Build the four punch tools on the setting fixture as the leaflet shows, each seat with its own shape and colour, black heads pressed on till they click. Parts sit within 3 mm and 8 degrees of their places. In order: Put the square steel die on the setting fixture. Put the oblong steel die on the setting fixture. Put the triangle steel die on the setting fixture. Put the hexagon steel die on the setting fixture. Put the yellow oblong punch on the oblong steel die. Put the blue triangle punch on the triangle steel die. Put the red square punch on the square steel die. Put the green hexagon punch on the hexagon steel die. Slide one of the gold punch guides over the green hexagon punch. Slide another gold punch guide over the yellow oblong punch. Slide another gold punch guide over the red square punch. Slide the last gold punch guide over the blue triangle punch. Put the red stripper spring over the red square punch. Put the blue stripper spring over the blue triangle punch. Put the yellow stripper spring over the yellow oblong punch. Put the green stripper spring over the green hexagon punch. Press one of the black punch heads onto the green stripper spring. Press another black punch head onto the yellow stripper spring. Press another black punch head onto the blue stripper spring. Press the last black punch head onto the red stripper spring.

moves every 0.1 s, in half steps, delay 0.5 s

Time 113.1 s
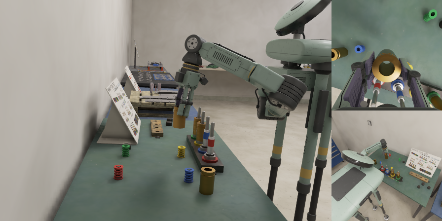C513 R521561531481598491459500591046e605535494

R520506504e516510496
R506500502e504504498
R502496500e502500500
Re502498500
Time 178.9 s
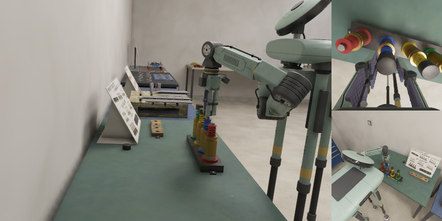C513 R548567559500600500467500594036e605533494

R500514500
hold
hold
R500506500
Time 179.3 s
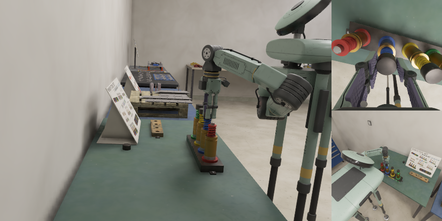C513 R549571559499600500467500594036e605535494

R500498500
R500490500
R500482500
R500482500
R500488500
hold
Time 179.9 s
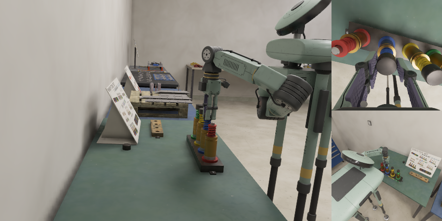C513 R549572559500600500467500594036e606536493

hold
hold
Re510484504
Re520470508
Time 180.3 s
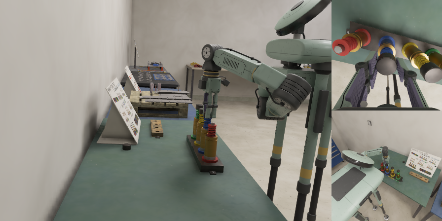C513 R548570559500600500467500594036e605535494

Re520472508
hold
hold
R500506500
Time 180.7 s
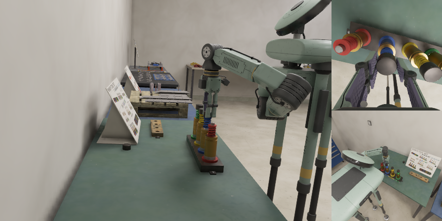C513 R548569559500600500467500594036e605535494

R500516500500500500517
R500512500
hold
hold
